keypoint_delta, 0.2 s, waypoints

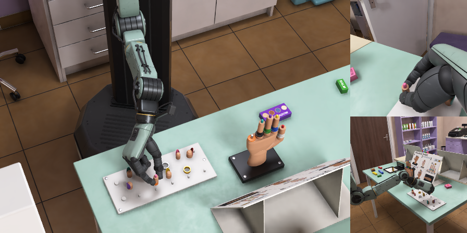R -40 1485 910, 43 76 -48, -74 0 -67, 1, tips 19 42 148, 22 70 150, 8 54 77, -13 51 68. Base. Camera 1562, 1 79 61, 100 -1 0

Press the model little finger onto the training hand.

R501496500497500497503500503t502512496i502488496m500500500r500501500
